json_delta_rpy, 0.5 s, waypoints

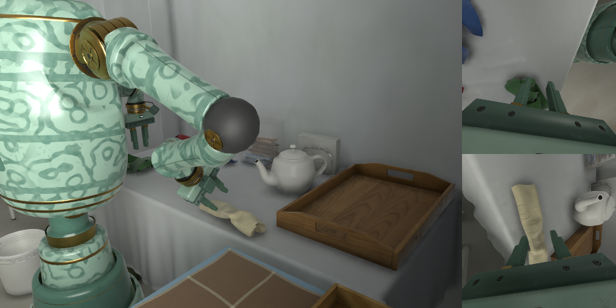R 292 -273 72, 67 1 -74, 74 -2 67, 45. L 363 188 125, 0 0 -100, -100 0 0, 31. Base. Camera -335 -939 495, 68 66 -31, 68 -73 -5

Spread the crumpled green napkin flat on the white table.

{"right": {"position": {"x": 0.3, "y": 1.3, "z": 0.3}, "rotation": {"roll": -0.1, "pitch": 0.0, "yaw": 0.0}}, "left": {"position": {"x": 0.7, "y": 1.1, "z": -1.1}, "rotation": {"roll": -0.3, "pitch": -0.4, "yaw": 0.1}}, "base": {"forward": 0.9, "left": 95.6, "turn_left": 0.1}}
